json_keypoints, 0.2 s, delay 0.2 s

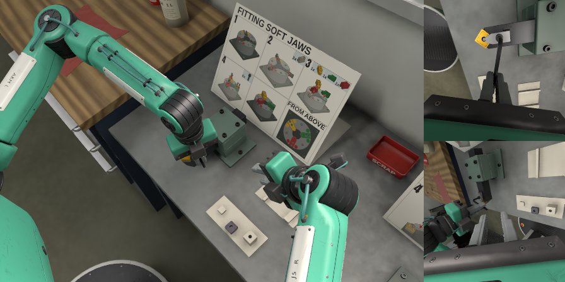R 658 -58 240, -18 69 -70, 16 -68 -71, 24. L 571 103 144, 2 -1 -100, 100 -8 2, 6. Base. Camera 485 -362 944, 14 52 -84, 88 -46 -13
{"right": {"points": [679.6, -141.0, 324.8, 654.3, -43.4, 256.2, 661.5, -73.6, 224.7]}, "left": {"points": [567.7, 103.8, 264.4, 583.4, 101.8, 144.7, 557.7, 104.0, 144.1]}, "base": [0.0, 0.0, 0.000]}

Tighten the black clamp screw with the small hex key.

{"right": {"points": [677.3, -141.3, 326.5, 652.1, -43.7, 257.7, 659.4, -74.0, 226.2]}, "left": {"points": [541.0, 109.1, 264.5, 550.0, 105.3, 144.5, 531.2, 112.3, 144.5]}}
